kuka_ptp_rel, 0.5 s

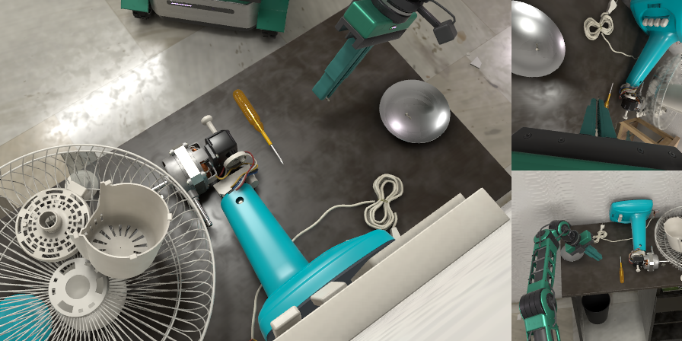R joints -56 66 -27 42 35 71 -37, 950 400 82, 41 -40 -82, 62 -54 57, 5. Camera 1404 372 901, -34 -6 -94, -17 98 0

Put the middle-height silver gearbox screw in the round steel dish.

PTP_REL {A1 9.85, A2 -0.55, A3 30.24, A4 -8.37, A5 -1.67, A6 -3.99, A7 8.39}
GRIP(0.2)
